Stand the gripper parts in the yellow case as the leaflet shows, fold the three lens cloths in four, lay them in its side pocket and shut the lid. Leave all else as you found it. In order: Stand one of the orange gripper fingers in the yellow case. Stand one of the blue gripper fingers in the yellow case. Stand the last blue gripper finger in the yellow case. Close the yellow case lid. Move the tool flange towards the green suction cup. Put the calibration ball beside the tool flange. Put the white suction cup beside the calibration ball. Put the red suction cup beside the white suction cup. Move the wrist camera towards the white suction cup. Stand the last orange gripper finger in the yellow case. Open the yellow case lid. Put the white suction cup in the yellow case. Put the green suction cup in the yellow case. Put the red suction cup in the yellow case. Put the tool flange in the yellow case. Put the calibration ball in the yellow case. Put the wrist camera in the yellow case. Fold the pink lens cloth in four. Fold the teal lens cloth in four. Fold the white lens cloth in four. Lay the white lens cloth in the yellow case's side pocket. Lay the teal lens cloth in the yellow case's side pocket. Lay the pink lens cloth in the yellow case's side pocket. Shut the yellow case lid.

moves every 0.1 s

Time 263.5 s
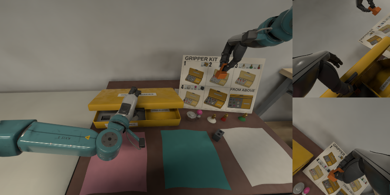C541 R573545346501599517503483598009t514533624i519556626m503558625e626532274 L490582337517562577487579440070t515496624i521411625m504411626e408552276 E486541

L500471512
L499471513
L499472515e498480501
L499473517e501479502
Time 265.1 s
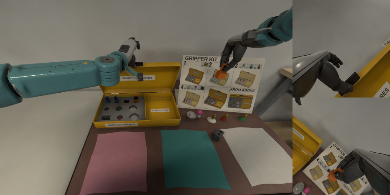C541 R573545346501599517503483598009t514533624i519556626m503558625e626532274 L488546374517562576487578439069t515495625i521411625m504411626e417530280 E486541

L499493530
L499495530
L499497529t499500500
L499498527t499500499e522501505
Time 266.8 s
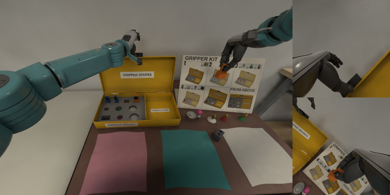C541 R573545346501599517503483599009t514533624i519556626m503558625e626532274 L487545397517562577486579440070t515496625i521411625m504411626e436535285 E486541

L500500505
L499501505
L499501505
L500501500
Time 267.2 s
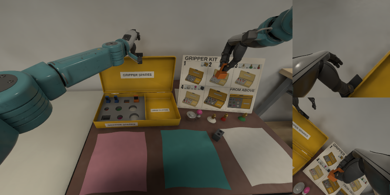C541 R573544346501599517503483598009t514533624i519556626m503558625e626532275 L487544399517562577486579440071t516497625i521411625m504411626e439535285 E486541

Lt499498500
hold
hold
hold
Lt499498500
L500501501
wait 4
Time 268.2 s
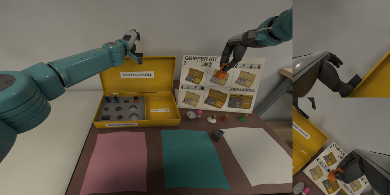C541 R573544346501599517503483598009t514533624i519556626m503558625e626532275 L487545398517562577486579440070t515496624i521411625m504411626e438535285 E486541

R489505502 L494501491t500497500i500502500m500502500
R477510504499499500500 L488501480t500492500i500508500m500505500
R464515505498499500500 L480501470500500499500t500495500i500505500
R458518506498499500500 L476503464t500496500i500505500m500505500
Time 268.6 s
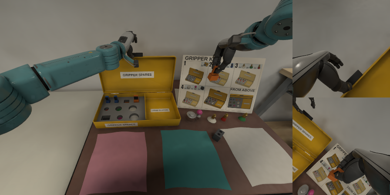C541 R564548347500599516502484599009t514533624i519556626m503558625e623530280 L483545391517562577487579440059t515490624i521416625m504415626e425535283 E486541

R456520507498499500500 L472507466497501500500t500496500i500504500m500505500e451496483
R456520507498498500500 L468512470495501501500t500499500i500501500m500501500e456493481
R456519507498498500500 L465514474493501502500t500495500i500503500m500502500e460492479
R456519507498499500500 L463516475493501502500t500499500i500502500m500502500e463494478
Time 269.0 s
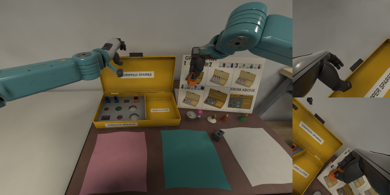C541 R545557350500599512500488599009t514533624i519556626m503558625e612528293 L470549377517566573485575436053t515487624i521419626m504418626e406534275 E486541

R456519507498499500500 L463516476492501501500t500498500
R456520508498499500500e466498526 L463517477492502501500t500501500
R456519509498499501500e464499524 L464516477492502502500t499500500
R456519509498499501500e464503522 L464516477493501502500t499500500
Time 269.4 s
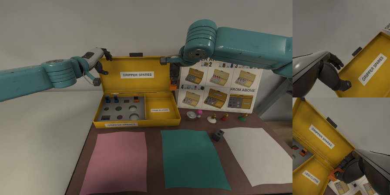C541 R527565353500600509499491600009t514533624i519556626m503558625e598528304 L454556367516574566482568429050t515486625i521421626m504420626e392531265 E486541

R456520509498499500500e462503520 L464516477493501502500t500499500
R456520509498499500500 L463517477492501502500t501500500
R456519509498499500500 L463516478492501502500
R457519509498499500500 L464518479492501502500
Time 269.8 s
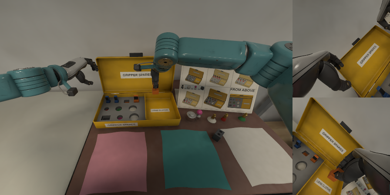C541 R508574357500600505497495600009t514533624i519556626m503558625e580530312 L438564357515580557479559422050t515486625i521421626m504420626e382529253 E486541

R457519510498499500500 L465521481492501502500e488487478
R457520510498499501500 L466524483491501502500e492485482
R456520510498499501500 L467527485490500502500
R457520510499499500500 L468529487489500503500
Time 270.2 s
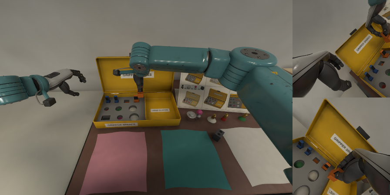C541 R489582360500600501496499600009t514533624i519556626m503558625e561534316 L424574349513587547477549416050t515486625i521421626m504420626e378524245 E486541

R458520514499499500500 L468530488489500503500
R463519517 L470528490490500503500
R475515515 L477521492492500503500
R486510511e482503496 L486513495495500502500
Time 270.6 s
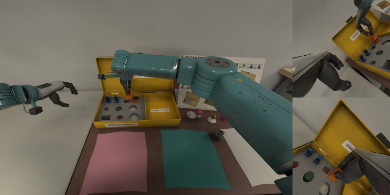C541 R474590366501600499496501600009t514533624i519556626m503558625e543539314 L411586344510594534475535410050t515486625i521421626m504420626e380517245 E486541

R493508509 L491509496496500501500
R493507508 L491509497497499501500
R493508508 L491509497497499501500
R494510507e493503497 L490510496497500501500e495509497
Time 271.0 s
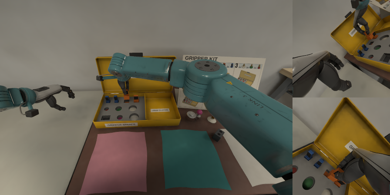C541 R470593370500600500495500600009t513533624i519556626m503558625e538541313 L407590342508595530475531408050t515486625i521421626m504420626e381515246 E486541

R497514506e492508498 L488511496496501501500e490517494
R499513505 L490510496496501501500e489519492
R500507502 L494506497e493513495
hold
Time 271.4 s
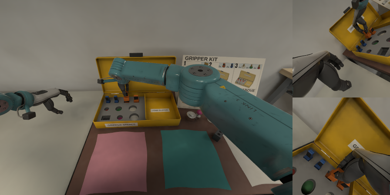C541 R469598372500600500495500600009t513533624i519556626m503558625e535543312 L404594341507596526475527407050t515486625i521421626m504420626e378521244 E486541

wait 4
R500500500
hold
hold
R499503500501501501500
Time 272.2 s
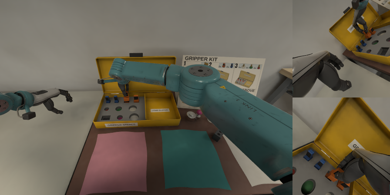C541 R469598372500600500496500600009t513533624i519556626m503558625e535543312 L404593341507596526474527407050t515486625i521421626m504420626e378521244 E486541

R499506500503503501500
R499508501504504501500
R499508500504504502500
hold
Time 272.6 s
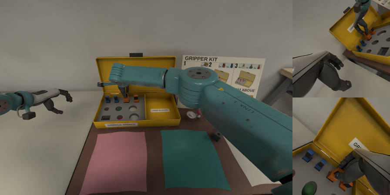C541 R469601372498600505500495600009t513533624i519556626m503558625e535545312 L404593341507596526474527407050t515486625i521421626m504420626e378521244 E486541

hold
R500500501
hold
hold
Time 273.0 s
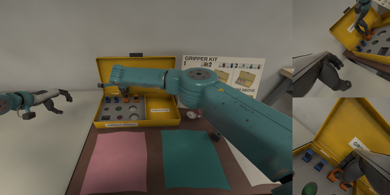C541 R469602372498600506501494600009t513533624i519556626m503558625e535546312 L404593341507596526474527407050t515486625i521421626m504420626e378521244 E486541

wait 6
R500501500
R501503500
R501504500
R500504500
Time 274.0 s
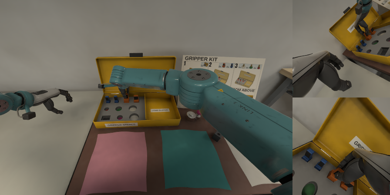C541 R469603372498600506501494600009t513533624i519556626m503558625e535546312 L404593341507596526474527407050t515486625i521421626m504420626e378521244 E486541

R500504500
R500504500
R500504500
R500504500
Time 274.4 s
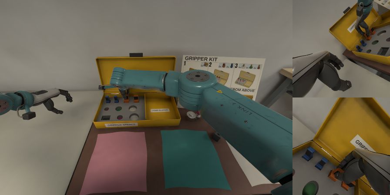C541 R469605372498600506501494600009t513533624i519556626m503558625e535547311 L404593341507596526474527407050t515486625i521421626m504420626e378521244 E486541

R500504500
R500504500
R500504500
R500504500
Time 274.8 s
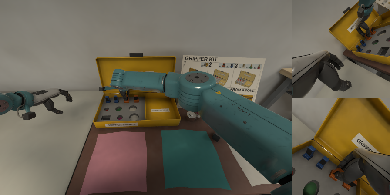C541 R469606372498600506501494600009t513533624i519556626m503558625e535548311 L404593341507596526474527407050t515486625i521421626m504420626e378521244 E486541

hold
R500502500
hold
hold
R500500500
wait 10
Rt502514496i501489496m500496499
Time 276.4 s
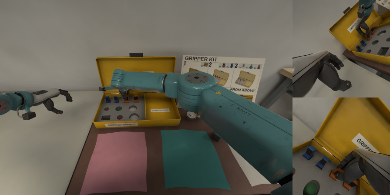C541 R469606372498600506501494600009t513533624i519556626m503558625e535548311 L404593341507596526474527407050t515486625i521421626m504420626e378521244 E486541

Rt500502500i500498500m500499500
Rt500499500i499501500m500501500
Rt500499500i499501500m500502500
Rt500499499i500502499m500502499
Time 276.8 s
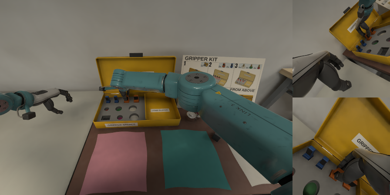C541 R469606372498600506501494600013t513531625i519558626m503560626e535548311 L404593341507596526474527407050t515486625i521421626m504420626e378521244 E486541

Rt500498500i500502500m500503500
Rt501493500i500510499m500507500
Rt501495500i501508500
Rt501498500m501503500
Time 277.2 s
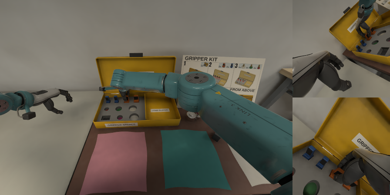C541 R469606372498600506501494600025t514525625i520566625m503566625e535548311 L404593341507596526474527407050t515486625i521421626m504420626e378521244 E486541

Rt501501500i501501500
hold
hold
R500488500
R502476499
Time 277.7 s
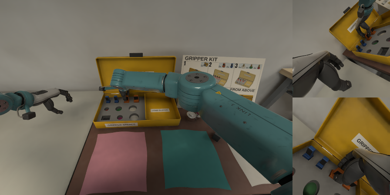C541 R469605372498600506501494600025t515526625i521567626m504567625e535548311 L404593341507596526474527407050t515486625i521421626m504420626e378521244 E486541

R512470493500500499500
R523472486498499499500
R532477481497498499500
R538483478497497499500e547485507
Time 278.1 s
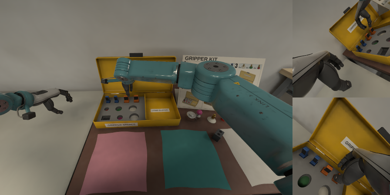C541 R478593367498600504500496600025t515526625i521567626m504567625e548541315 L404593341507596526474527407050t515486625i521421626m504420626e378522244 E486541

R541487478497497498500
R543490479496498498500
R545495483497500499500
R547499487498502500500t500498500i501502500m500503500
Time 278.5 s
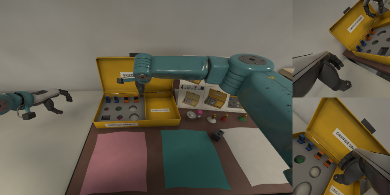C541 R496589359500600501497499600025t515526625i521567626m504567625e568537315 L404593341507596526474527407050t515486625i521421626m504420626e378522244 E486541

R548501490499502500500t500495500i501505500m500506500
R548502490499503499500i500505500e544498488
R548502490499503499500e543497485
R547502490e543499482
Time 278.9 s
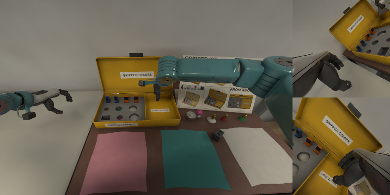C541 R513589355500600501500499600035t514522625i521571626m504572625e587537310 L404593341507596526474527407050t515486625i521421626m504420626e378521244 E486541

R548502490499502500500e540501480
R548502491500503500500e539501477
R547502491500503500500
R547501491499503500500
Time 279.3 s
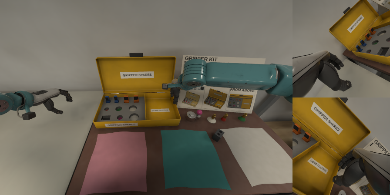C541 R536590351500600501504499600036t514521625i521572626m504572625e605538300 L404593341507596526474527407050t515486625i521421626m504420626e378521244 E486541

R548502490499502499500
R547502491500502499500
R547502491500503500500
R547502491500503500500
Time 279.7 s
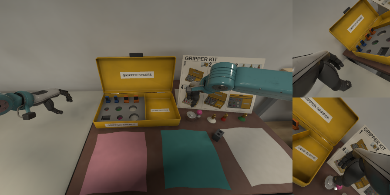C541 R557591347500600501508499600036t514521625i521572626m504572625e620539286 L404594341507596526474527407050t515486625i521421626m504420626e378522244 E486541

R547505492
R547508494499501500500
R547512496
R545515497
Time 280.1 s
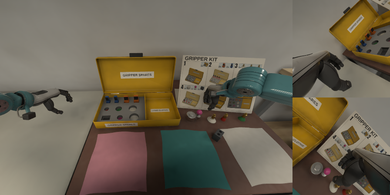C541 R577594344500600500509500600036t514521625i521572626m504572625e629540270 L404594341507596526474527407050t515486625i521421626m504420626e378522244 E486541

R538519498
R530521499
R517521499
R506518499
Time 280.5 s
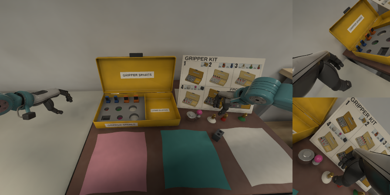C541 R590602343500600500510500600036t514521625i521572626m504572625e632541262 L404594341507596526474527407050t515486625i521421626m504420626e378522244 E486541

R500511500
hold
hold
hold
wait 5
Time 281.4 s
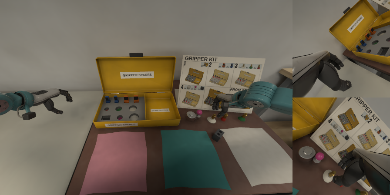C541 R590605343500600500510500600036t514521625i521572626m504572625e632541262 L404594341507596526474527407050t515486625i521421626m504420626e378521244 E486541

R497509499
R495517497501500500500
R496522497
R498520499
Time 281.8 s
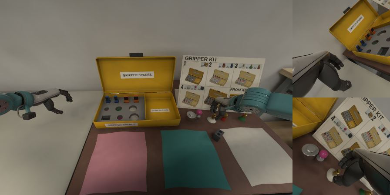C541 R588611343500600501510499600036t514521625i521572626m504572625e631542264 L404594341507596526474527407050t515486625i521421626m504420626e378521244 E486541

R500513500
hold
hold
hold
Rt501507500i500494500m500495500
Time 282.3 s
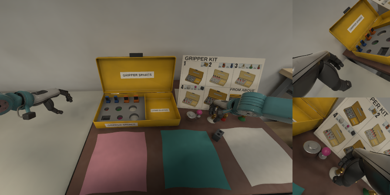C541 R588614343500600501510499600036t514521625i521572626m504572625e631542265 L404594341507596526474527407050t515486625i521421626m504420626e378521244 E486541

hold
Rt500506500i500494500m500495500
Rt500505500i500494500m500495500
Rt500505500i500494500m500495500
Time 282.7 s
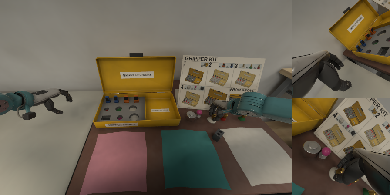C541 R588614343500600501510499600021t515529625i521565626m504566625e631542265 L404594341507596526474527407050t515486625i521421626m504420626e378521244 E486541

Rt500505500i500494500m500495500
Rt500505500i500494500m500495500
Rt500505500i500494500m500495500
Rt500501500i500497500m500494500
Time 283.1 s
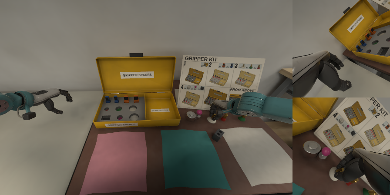C541 R588614343500600501510499600010t515534625i521558626m504560626e631542265 L404594341507596526474527407050t515486625i521421626m504420626e378521244 E486541

Rt500500499i500499499m500494499
Rt500503499i500497499m500499499
Rt500508498i500494498m500500499
Rt501511497i500493498m500500499
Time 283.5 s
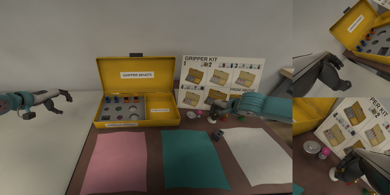C541 R588614343500600501510499600008t515534625i521557626m504557625e631542265 L404594341507596526474527407050t515486625i521421626m504420626e378521244 E486541

Rm500498499
hold
Rt501508498m500497499
hold
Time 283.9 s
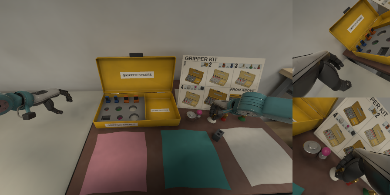C541 R588614343500600501510499600007t515535624i522556626m504557625e631542265 L404594341507596526474527407050t515486625i521421626m504420626e378521244 E486541

hold
Rt501509498
Ri499493498
hold
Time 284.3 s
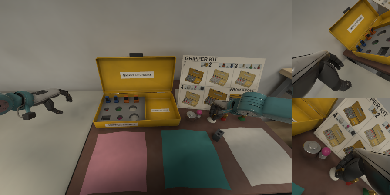C541 R588614343500600501510499600006t515535625i522556626m504557625e631542265 L404594341507596526474527407050t515486625i521421626m504420626e378521244 E486541

hold
hold
R500489500t502509497
R499476500t502510497
R492467501500499500500
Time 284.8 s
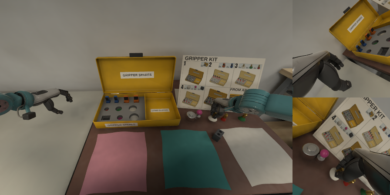C541 R588610343500600501510499600006t515536625i521556626m504557625e631542263 L404594341507596526474527407050t515486625i521421626m504420626e378521244 E486541

R483464503500497500500
R472468505500494500500i499492497
R463476505499492500500
R458484506499492500500m500497499
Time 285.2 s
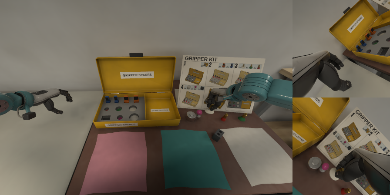C541 R577596344500600500502500600006t515536625i521556626m504557625e630541268 L404594341507596526474527407050t515486625i521421626m504420626e378521244 E486541

R455489506500491500500t502510497e487496531
R454494506500491500500
R454497506500491500500
R454501506500491500500
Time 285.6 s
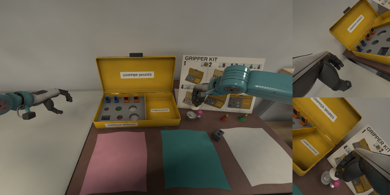C541 R558593346500600500489500599005t515536625i521556626m504557625e622540282 L404593341507596526474527407050t515486625i521421626m504420626e378521244 E486541

R454501506501490500500
R454500506500490500500
R454500506500491501500
R454500506500491501500e471497527
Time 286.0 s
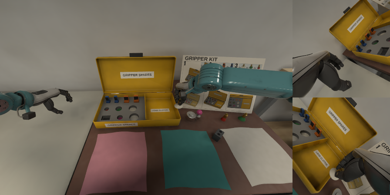C541 R538593349500600500475500597005t515536625i521556626m504556625e611540295 L404593341507596526474527407050t515486625i521421626m504420626e378521244 E486541

R455500506500491500500e469496526
R454499506501491500500e468498524
R454499506501491501500e466500522
R454499506500490501500
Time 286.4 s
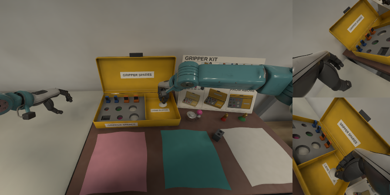C541 R518593351500600501462500593005t515536625i521556626m504556625e598539305 L404593341507596526474527407050t515486625i521421626m504420626e378521244 E486541

R454500506500490500500
R454500506500491500500
R455501506500491500500
R455503506501491501500e463501511
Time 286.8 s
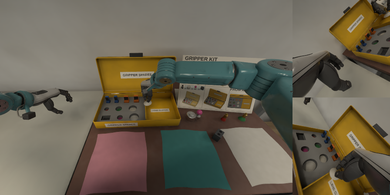C541 R499594354501600500450501586005t515536625i521556626m504556625e582540313 L404593341507596526474527407050t515486625i521421626m504420626e378521244 E486541

R456507507501491501500e462503509
R462512508501492501500e465507507
R469517507500494500500
R483519504500497500500
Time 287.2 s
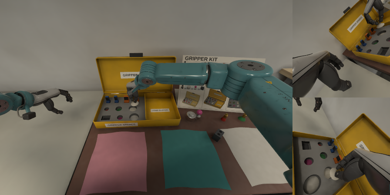C541 R482598357500600500440500580005t515536625i521556626m504556625e567542315 L404594341507596526474527407050t515486625i521421626m504420626e378521244 E486541

R494517501
R500510500
R500504500
hold
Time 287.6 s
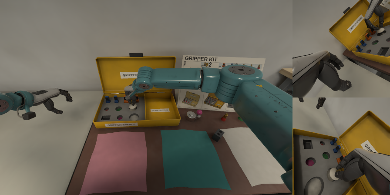C541 R480603357500600500439500579005t515536625i521556626m504556625e565545315 L404593341507596526474527407050t515486625i521421626m504420626e378521244 E486541

hold
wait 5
R500503500501500501500
R500506500502500502500
R500508500
